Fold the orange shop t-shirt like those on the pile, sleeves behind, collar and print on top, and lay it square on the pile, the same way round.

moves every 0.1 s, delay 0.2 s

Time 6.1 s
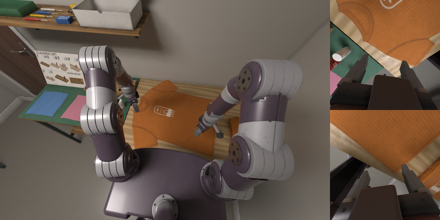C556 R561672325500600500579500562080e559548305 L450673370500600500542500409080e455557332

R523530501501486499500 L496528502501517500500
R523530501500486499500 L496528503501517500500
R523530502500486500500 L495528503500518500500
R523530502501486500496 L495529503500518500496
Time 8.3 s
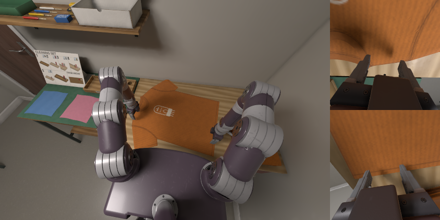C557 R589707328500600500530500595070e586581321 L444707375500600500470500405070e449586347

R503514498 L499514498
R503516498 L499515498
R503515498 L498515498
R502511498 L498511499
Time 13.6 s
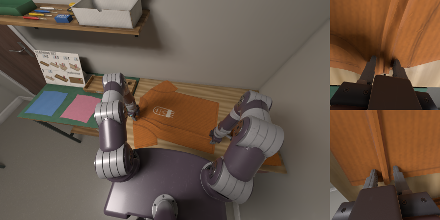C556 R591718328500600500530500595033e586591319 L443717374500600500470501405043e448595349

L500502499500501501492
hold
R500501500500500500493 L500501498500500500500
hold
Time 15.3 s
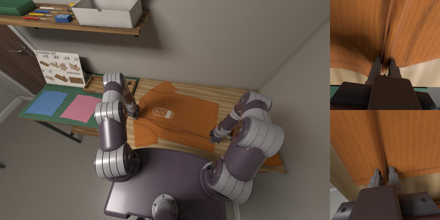C556 R591718328500600500530500595021e586591319 L443718374500600501470501405022e448595349

hold
hold
hold
R500501499500500500494 L500502499500500500494
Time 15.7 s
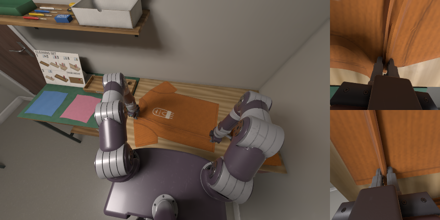C556 R591718328500600500530500595014e586591319 L443717374500600500470500405015e448595349

hold
hold
hold
hold
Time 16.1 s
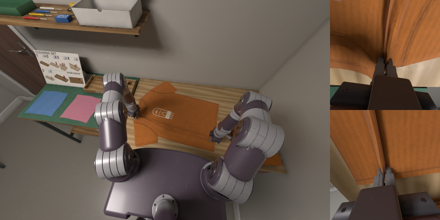C556 R591718328500600500530500595008e586591319 L443717374500600500470500405009e448595349

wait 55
R500500500 L500500499
R500498500 L500498499
R500494501 L500494499
R500490501500500500495 L500490499
R500486501 L500485500
R501483502 L500482501500500500495
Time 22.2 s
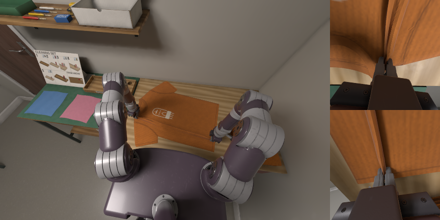C557 R591716328500600500530500595005e586589319 L444715374500600500470500405008e448593348

R501481504 L500481501
R501480505500499500500 L500480502500499500500
R501480506500498501500 L500479502500498500500
R502480506500498501500 L500479502500498500500
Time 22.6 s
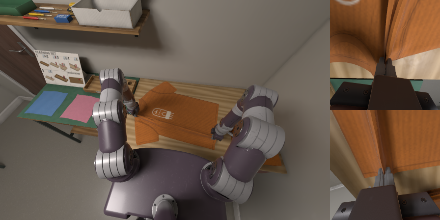C557 R591708330501600500530500595005e586582319 L444708375500600500470500404006e449587347

R502481507500498500500 L501480503500498500500
R503481508500498500500 L501480503500498500500
R502480509500498500500 L501480503500498500500
R502480509500498501500 L501479503500498500500
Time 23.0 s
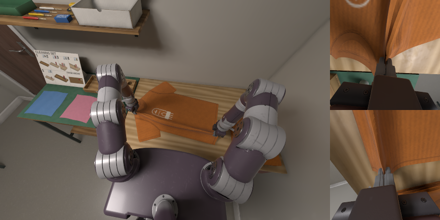C557 R592700333500600500527500596005e585575319 L444699376500600500473500404006e449580345

R503479510500498500500 L501479503500498500500
R504479511500498500500 L501479503500498500500
R504479513500498500500 L502479504500498500500
R504479513500498500500 L502479504500498500500
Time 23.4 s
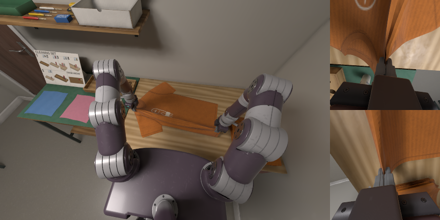C557 R593692337500600500524500597005e583568316 L444691378500600501476501403006e450574342

R504479514500498500500 L502478504500498500500
R504478515500498500500 L502478504499498500500
R505478515500498500500 L502478505499498500500
R505478516500498501500 L502478506500498500500
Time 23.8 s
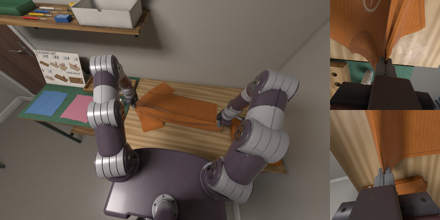C557 R595683344500600500521500598005e581563315 L445682380500600500479500402006e452568340

R505478517500498501500 L502478505500498500500
R506478518500498500500 L502478505500498500500
R506477519500498500500 L502477506500498500500
R506477520500498500500 L502477506500498500500
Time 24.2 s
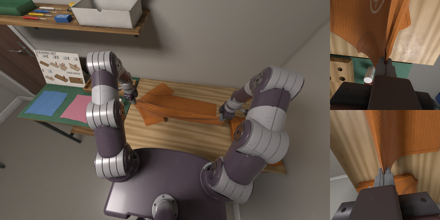C557 R597674351500600500519500598005e580560314 L446673383500600500482500402006e453563337

R506477520500498500500 L502478506500498500500
R506478519500498500500 L503478506500498500500
R506481518500498500500 L503481505
R505484515 L502484504500499500500
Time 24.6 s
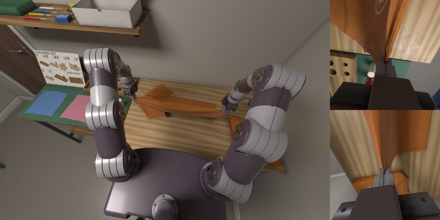C557 R599664360500600500516500599005e579558314 L447664386500600500484500401006e454559335

R504489510501499500500 L501489503
R502493505e502495506 L500492502500499500500e501501500
R501496502e502496505 Le500500501
L500498499
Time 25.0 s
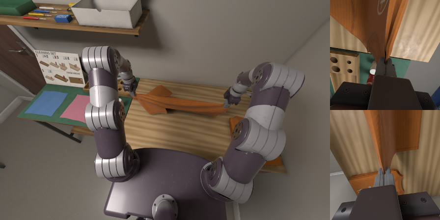C557 R601660365500600500515500599005e580558315 L448659387500600500485500401006e455558334

hold
hold
hold
hold
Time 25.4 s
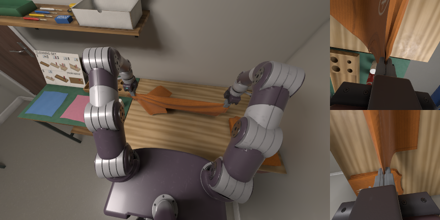C557 R601660365500600500515500599005e580558316 L448660387500600500486500401006e455558334

R500499498
hold
R500499498
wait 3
R500496500 L500496500
R501492501 L500492501
R502487502 L500487503
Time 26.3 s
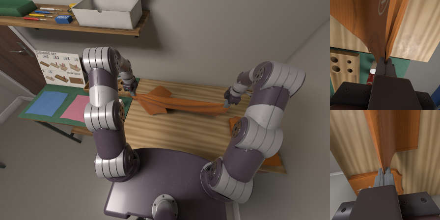C557 R601660365500600500515500599005e580558316 L448660387500600500486500401006e455558334

R503484502 L500485503
R502486500 L500486500
R501490496 L499491495
R499497487 L498497487
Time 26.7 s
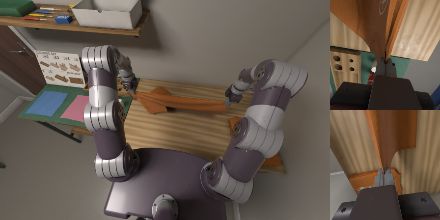C557 R602655366500600501515499599005e579556314 L448655389500600500486500401006e455556332

R497503479 L497502479
R497508478 L496508478
R497512481 L496512481
R498516483 L497516483
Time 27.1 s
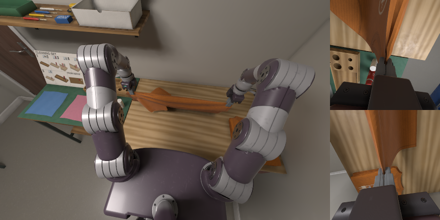C557 R601655361500600501515499599005e579553311 L448654383500600500486500401006e454553329

R498518485 L498518485
R498518485 L498518484
R497517484 L497516484
R497516483 L497516483
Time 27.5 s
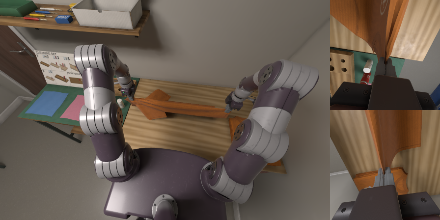C557 R601662354499600500515500599005e580554311 L447662377500600500486500401006e453554329

R497516483 L497516484
R498516484 L498516484
R498516485 L498516485
R498517485 L498516485
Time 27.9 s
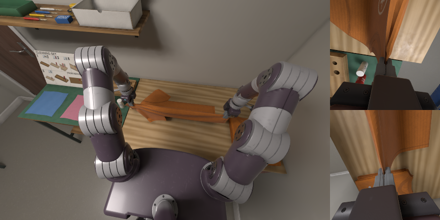C557 R599670348500600501515499599005e582556311 L446669371500600500486500401006e452556330

R498517484 L497516484
R498517484 L497517484
R498516485 L497517485
R498516485 L498517485
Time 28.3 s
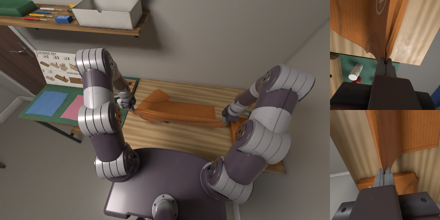C557 R599677342499600501515500599005e584559312 L445677364500600500486500401006e451559331

R498516485 L498516485
R498517485 L497516484
R497517484 L497516484
R497516484 L497516484
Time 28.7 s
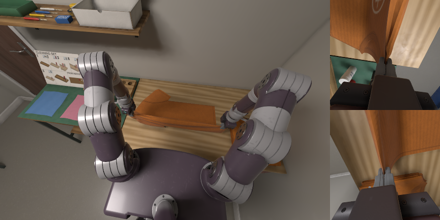C557 R598684337499600501515500599005e585562313 L444683359500600500486500401006e450562333

R498516484 L497516485
R498516484 L498517484
R498516484 L498516484
R498516485499500499500 L498516484
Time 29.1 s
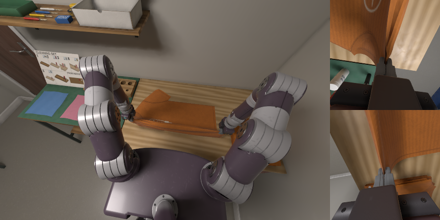C557 R597692330499600500515500599005e589568315 L443691353500600500486500401006e447568335

R498516484 L497516485
R498516484e504508501 L497516485e493514509
R498516484 L497516484e492514509
R497517484 L497516484
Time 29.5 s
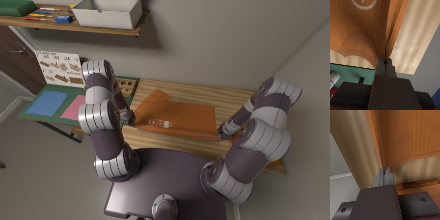C557 R596699324500600500515500599005e591573315 L442699346500600500486500401006e444573338

R497517484 L498516484
R498515484 L498515484
R497515483 L498515483
R497514484 L497514483
